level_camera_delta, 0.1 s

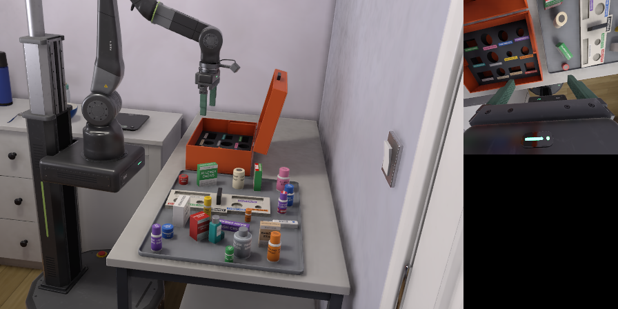R -53 436 1474, 0 100 0, -21 0 -98, 110. Camera 1511, 2 38 92, 100 -6 0

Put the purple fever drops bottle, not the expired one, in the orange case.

R499498496500500500500
